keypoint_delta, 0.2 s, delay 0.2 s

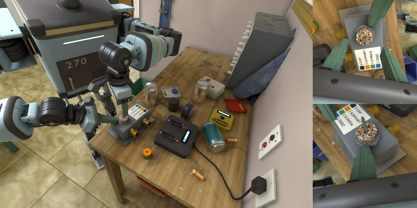R -142 483 400, 74 57 36, 44 -1 -90, 0. L -102 417 410, 0 100 1, -47 0 88, 57. Base. Camera 1464, 5 69 72, 100 -7 0

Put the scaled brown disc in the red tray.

R500515500497502503501502495 L501501500499499500499499500 B500500500
